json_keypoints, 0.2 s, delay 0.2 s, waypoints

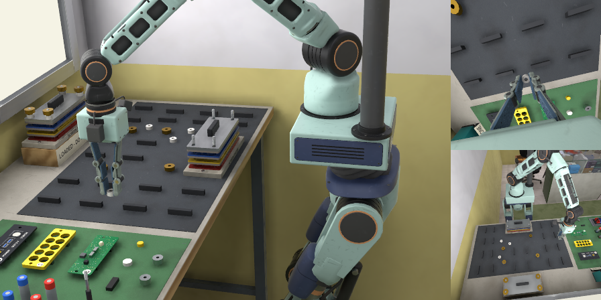R 481 323 68, 1 0 -100, -100 -2 -1, 18. Base. Camera -194 1584 776, 27 -87 -41, -96 -28 -5
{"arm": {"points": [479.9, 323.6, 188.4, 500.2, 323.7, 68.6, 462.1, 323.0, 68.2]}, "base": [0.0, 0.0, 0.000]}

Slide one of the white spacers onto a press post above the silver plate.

{"arm": {"points": [436.7, 263.6, 238.4, 453.3, 263.4, 118.4, 420.5, 262.8, 118.4]}, "base": [0.2, -0.1, 0.000]}
